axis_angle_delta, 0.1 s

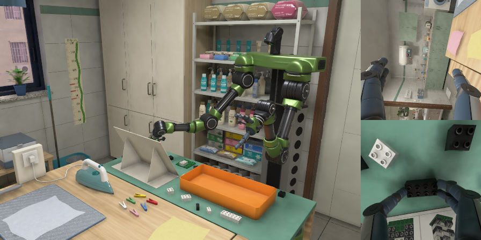R 694 -372 23, 1 0 -100, -19 98 0, 57, tips 0 -36 145, 12 39 146, -12 39 146. L 604 356 407, 97 25 0, 0 0 -100, 126, tips 0 75 145, 12 -74 147, -12 -74 147. Base. Camera 1443 1316 840, -47 -83 -29, -87 49 0

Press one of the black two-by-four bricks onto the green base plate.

right position: -0.1 0.2 0.7; rotation: 0.00 0.03 -1.00 1.8; gripper: 4.2; thumb: 0.0 3.4 -1.2; index: 0.0 -2.9 -0.7; middle: 0.0 -2.9 -0.6
left position: 0.0 0.0 0.0; index: 0.0 0.0 0.0; middle: 0.0 0.0 0.0
